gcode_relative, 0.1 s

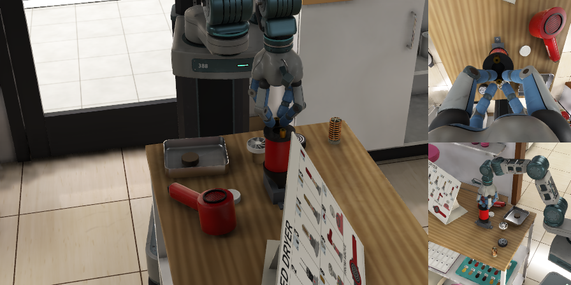R 612 154 186, 0 0 -100, -61 -79 0, 22, tips 0 -20 157, 20 0 156, 0 20 156, -20 0 156. Base. Camera 1844 56 901, -84 -2 -53, -1 100 -3

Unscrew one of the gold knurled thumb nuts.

G91 G1 X0.0 Y0.0 Z0.0 A0.0 B0.0 C0.0 S15.9
M100 (thumb) 0.0 1.7 0.1
M100 (index) -2.0 0.0 0.1
M100 (middle) 0.0 -1.9 0.1
M100 (ring) 1.2 0.0 0.1
